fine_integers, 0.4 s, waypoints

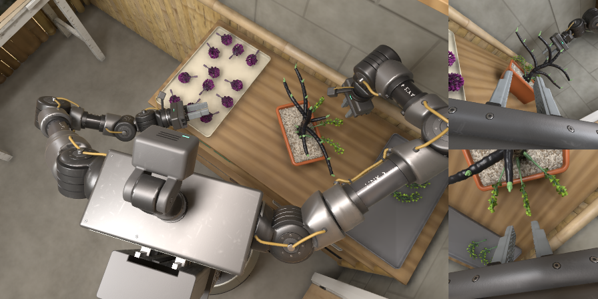R 520 -385 998, 0 -2 -100, 86 51 -1, 27. L 426 81 936, 49 -87 2, -72 -39 57, 36. Base. Camera 15 -151 1983, 26 11 -96, 28 -96 -4
52019,-38457,99769,15595,27204,-239,2686,42640,8081,93567,16252,-3731,11510,3561,0,0,0

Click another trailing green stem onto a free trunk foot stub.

49522,-46846,93313,8911,29984,291,2686,42631,8085,93552,16251,-3729,11512,3561,2,0,3
